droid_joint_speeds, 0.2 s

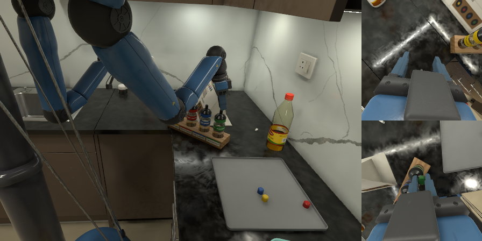R joints -11 33 88 -13 -112 48, 631 -159 210, 18 -18 -97, -68 -73 0, 20. L joints 19 -7 130 12 -86 -16, 480 308 183, 62 0 -78, 0 -100 0, 64. Torso joints 776. Base. Camera -138 -650 616, 63 61 -48, 71 -70 5

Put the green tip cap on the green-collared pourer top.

[-0.08, 0.19, -0.28, -0.01, 0.07, 0.09, 0.85, 0.00, 0.00, 0.00, 0.00, 0.00, 0.00, 0.32, 0.000, 0.000, 0.000, 0.00]
